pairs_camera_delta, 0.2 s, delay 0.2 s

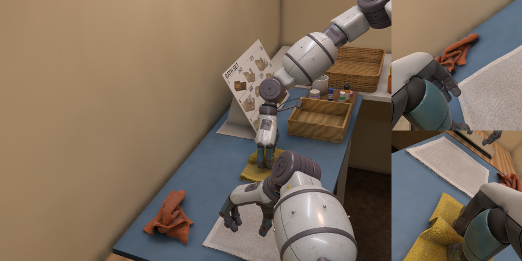R 255 114 1486, 8 87 49, -42 47 -78, 9, tips 21 38 154, 30 67 155, 5 68 154. L 142 251 1112, 6 86 51, 88 19 -43, 52, tips 21 -22 153, 30 -94 155, 6 -95 154. Camera 1693, -8 -86 -50

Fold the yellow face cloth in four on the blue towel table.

R: position x=+0 y=+3 z=+2 rotation rx=-0.1 ry=+0.1 rz=+0.0 grip=-9 thumb thumb_x=+3 thumb_y=+28 thumb_z=-9 index index_x=-1 index_y=-17 index_z=-7 middle middle_x=+1 middle_y=-8 middle_z=-4 | L: position x=+0 y=+0 z=+0 grip=+1 thumb thumb_x=+0 thumb_y=+0 thumb_z=+0 index index_x=+0 index_y=+0 index_z=+0 middle middle_x=+0 middle_y=+1 middle_z=+0
